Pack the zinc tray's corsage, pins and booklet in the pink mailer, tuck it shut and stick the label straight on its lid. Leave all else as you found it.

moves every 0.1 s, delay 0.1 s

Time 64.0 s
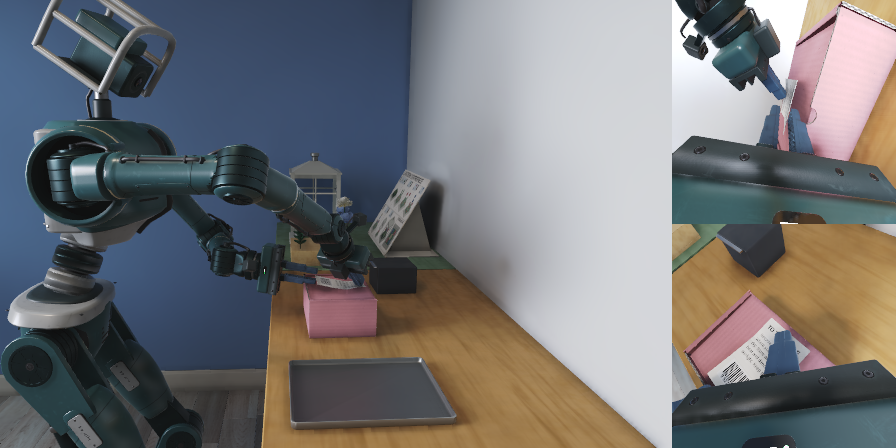C510 R514596591536569563587499451000e460525499 L489591592599513491487599499013e415586668

L473498503
L475506500
L484516497
L496526493e496506494
L507530491499501500500
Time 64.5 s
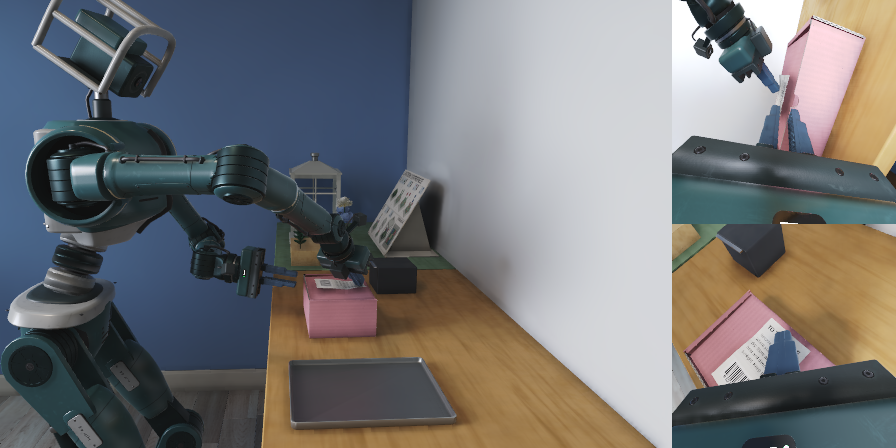C510 R514596591536569563587499451000e460525499 L478595591599513491487599499013e408589670

L513522493
L513512496
L509504499
hold
hold
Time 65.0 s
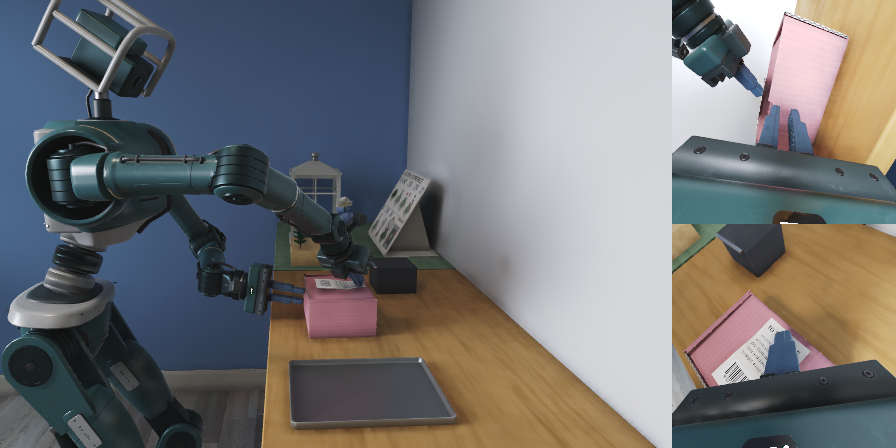C510 R514596591536569563587499451000e460525499 L483603589599513490487599498013e410590666

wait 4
L501501501
hold
hold
hold
L501501500
R500509500
hold
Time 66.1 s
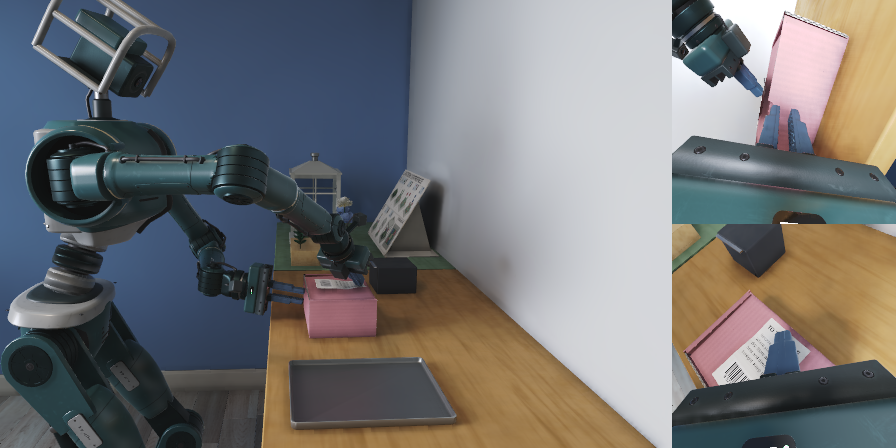C510 R514596591536569563587499451000e460525499 L483603589599513490487599498013e410590667

R497509500
R493508500
R487509499
R482509499
R481509498
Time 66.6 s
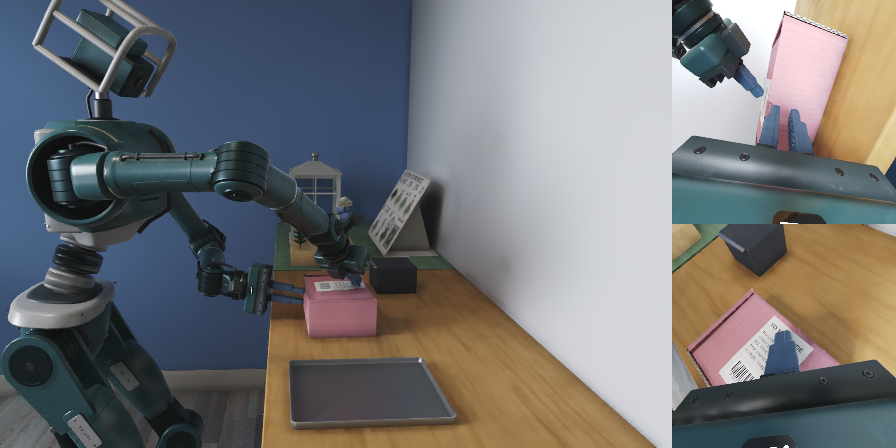C510 R512596591536569563587499452000e460523499 L482603589599513490487599498013e410590667

R484509496
R482509497
R482509497498500502500
R484509496
R483509496
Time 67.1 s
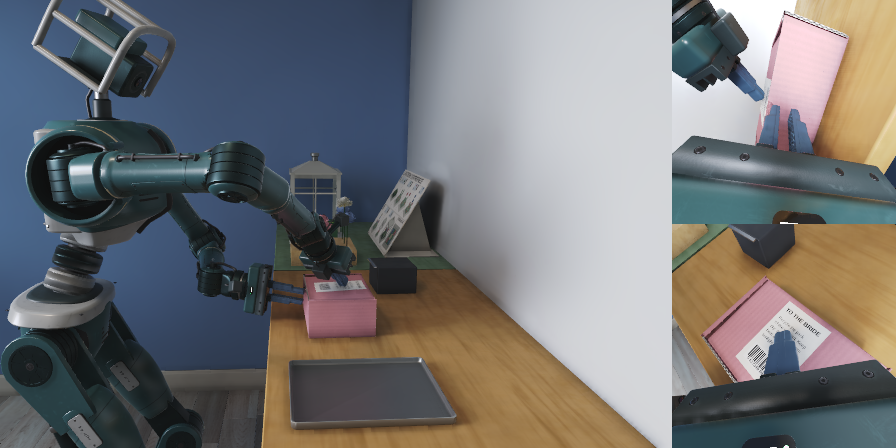C510 R504596590536569563587499452000e459523495 L482603589599513490487599498013e409590667

R480509497
R480509498
R480509498499500502500
R480509498
R480509498
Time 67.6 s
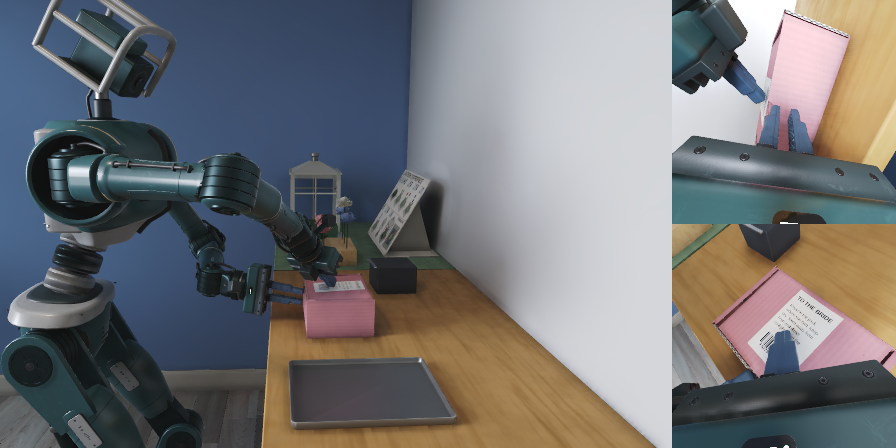C510 R497597589537569563587498451000e458528490 L482603589599513490487599498013e409590667

R482509497
R486509497
R491509498
R494509499
hold
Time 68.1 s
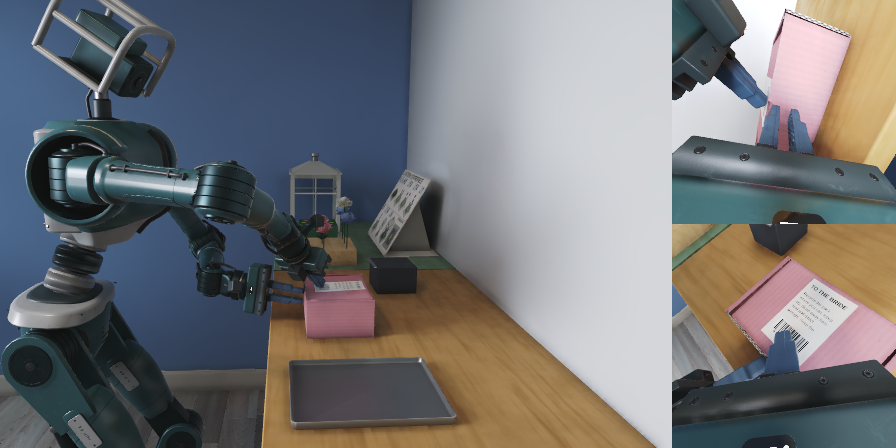C510 R491597589536569563587499452000e456531487 L482603589599513490487599498013e409590667

hold
hold
R499501496
R497490493498500502540 L501500500
R494472489499500501540e494472489 L495499501
R492456485499500500540 L486497504500500501540
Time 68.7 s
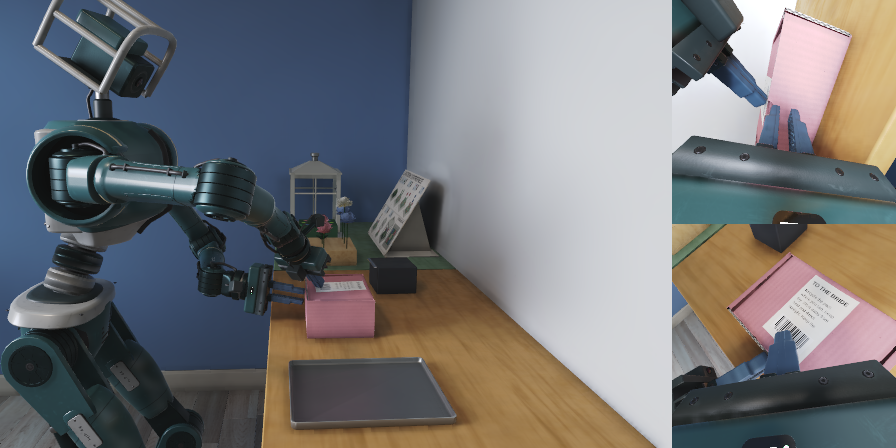C510 R490596588535570562587500451000e456529486 L483603589599513490487599498013e410590667

R489455474499500500540 L480492515500503501540
R486461464500499500540 L482486527500505500540
R485466458500499500534e465475461 L488482537500508499535
R484467457e461479462 L495480542500509499500
R484468457 L499479546500510500500
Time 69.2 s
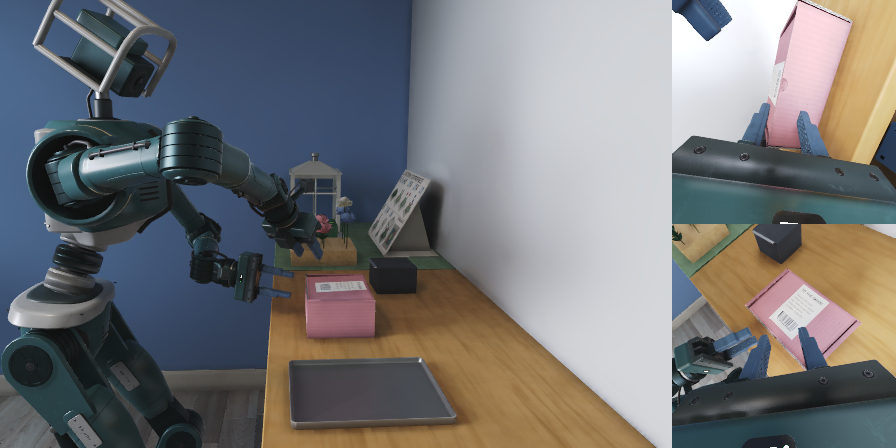C510 R485575573535570562587499451043e445513471 L475598599598513483486599499043e403584681

R485470459 L500479546500510500500
R488478468 L499480544500509500500
R492485479 L499481541500508500500
R496493490 L500487531500507500500
L501491521500505500500
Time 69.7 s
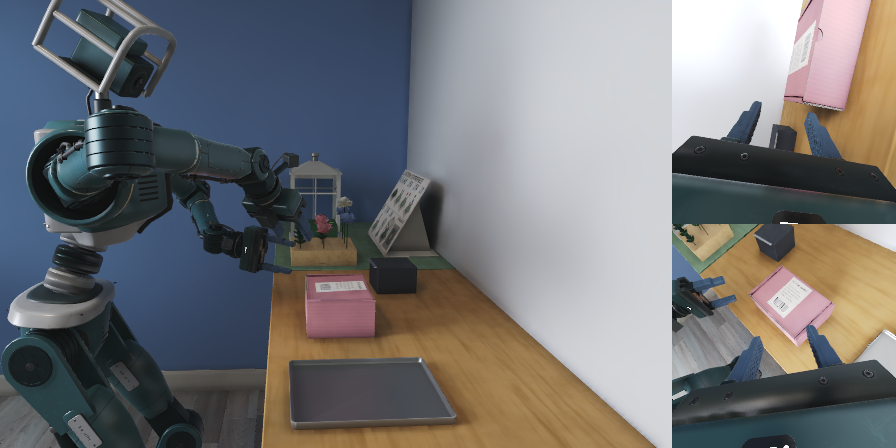C510 R479561555535570562587500451059e426511455 L473587622594514467486599502060e390557704

L500496509
L500499503
L500501500
hold
hold
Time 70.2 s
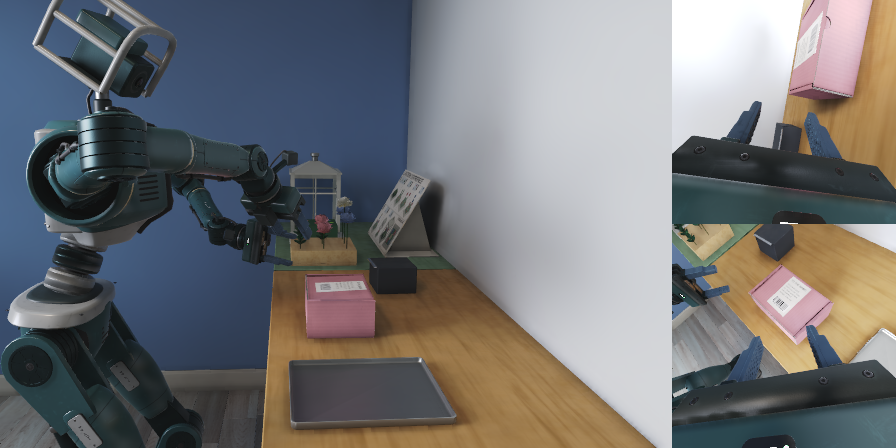C510 R478561554535570562587500451059e425511454 L473584627592514463486599502060e386549707

hold
hold
hold
hold
hold
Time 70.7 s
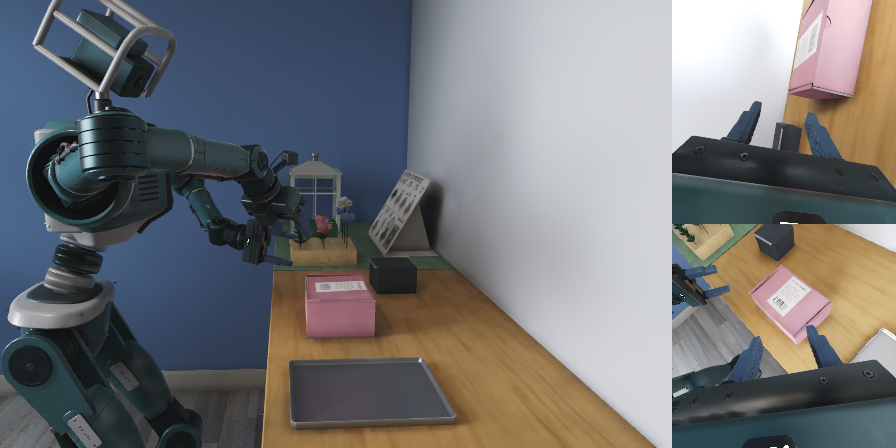C510 R478561554535570562587500451059e425511454 L473584627592514463486599502060e386550707

done
